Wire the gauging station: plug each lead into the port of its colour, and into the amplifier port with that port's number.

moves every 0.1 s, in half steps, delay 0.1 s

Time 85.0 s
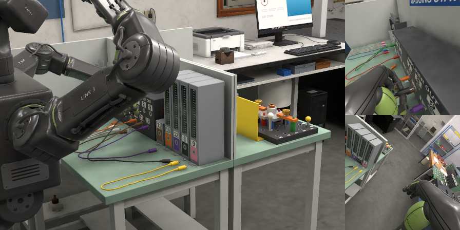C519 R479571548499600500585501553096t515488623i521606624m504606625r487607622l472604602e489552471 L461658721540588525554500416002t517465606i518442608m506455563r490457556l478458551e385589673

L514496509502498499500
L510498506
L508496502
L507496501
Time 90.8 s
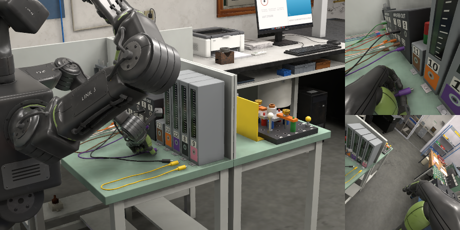C519 R479571548499600500585501553096t515488623i521606624m504606625r487607622l472604602e489552471 L477681683544586528547505412007t517468606i518437608m506457574r490459566l478461560e408602666

hold
hold
Lt500495500i500505500
L499500498
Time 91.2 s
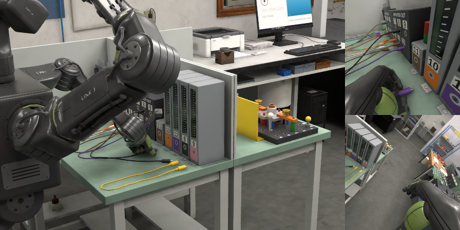C519 R479571548499600500585501553096t515488623i521606624m504606625r487607622l472604602e489552471 L477681683544585528547505412007t517468606i518437608m506457574r490459566l478461560e408602666

Li500505500
Lt500501499i500502499
Lt501496497i501507497m500500498r500500498l501499498
Lt501490494i502511493m500500497r500500497
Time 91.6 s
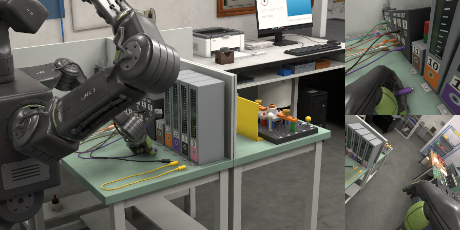C519 R479571548499600500585501553096t515488623i521606624m504606625r487607622l472604602e489552471 L477682683544585528547505412003t517466606i518441608m506457574r490459566l478461559e408602666

Lt501490495i502510495m500500497r500500497l501500497
Lt501495498i501506498m500500497r500500497l501500498
L497494499i501505498m500500497r500500497l500500498
L497488499m500500497r500500497l500500498
